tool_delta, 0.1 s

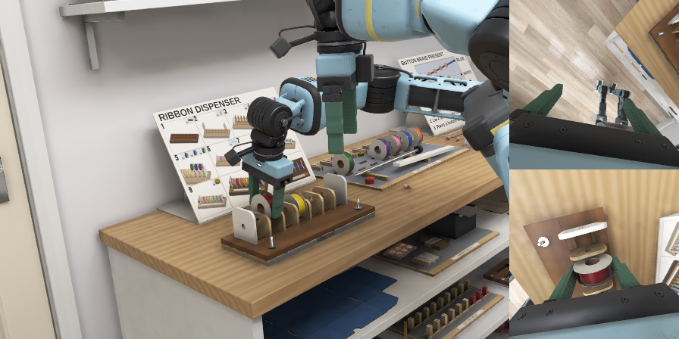R -14 439 1236, -12 98 17, -65 -21 73, 62. L 113 204 853, 0 100 0, 30 0 95, 110. Base. Camera 523, -2 28 96, 100 8 0

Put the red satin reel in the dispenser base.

R500497517500500500488 L500500500
